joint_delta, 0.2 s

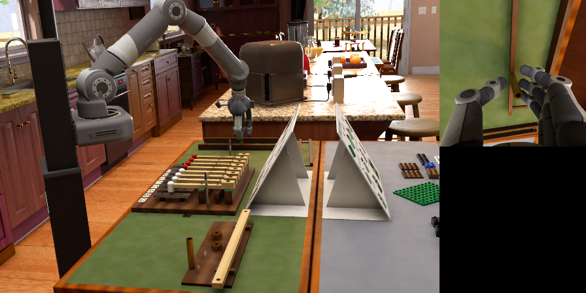R joints -10 47 3 91 -6 44 -60, 670 158 75, 7 11 -99, 55 82 13, 25, tips 0 -25 176, 30 23 178, 0 23 178, -30 23 178. Torso joints 788. Base. Camera -164 -1785 627, 34 90 -27, 93 -37 -6

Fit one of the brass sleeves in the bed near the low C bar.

R495482497500491523500500t500500500i500500500m500500500r500500499 B500500500
